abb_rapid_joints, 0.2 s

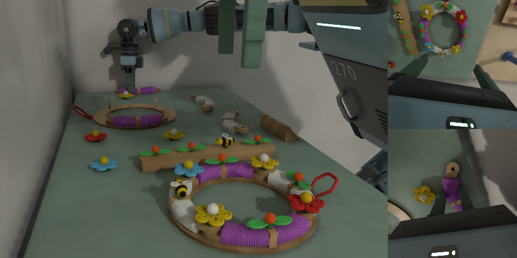R joints 119 47 -97 38 -84 82 -1, 625 -552 22, 0 -1 -100, -15 -99 1, 32. L joints 153 55 -97 109 112 -101 55, 462 277 255, 0 0 -100, 0 100 0, 110. Torso joints 316. Base. Camera 574 700 305, -14 -93 -33, -99 14 2
T_ROB_R: MoveAbsJ [119.4,46.5,-97.4,37.7,-83.9,81.7,-0.6], vmax, fine, tool0;
T_ROB_R: g_MoveTo 31.7;
T_ROB_L: MoveAbsJ [153.0,54.8,-97.1,109.0,112.2,-100.9,55.3], vmax, fine, tool0;
T_ROB_L: g_MoveTo 110.0;
Set_torso [316.2];
Set_base [0.0,0.0,0.0];

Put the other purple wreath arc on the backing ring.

T_ROB_R: MoveAbsJ [119.4,46.8,-97.4,38.3,-83.9,81.7,-0.2], vmax, fine, tool0;
T_ROB_R: g_MoveTo 0.4;
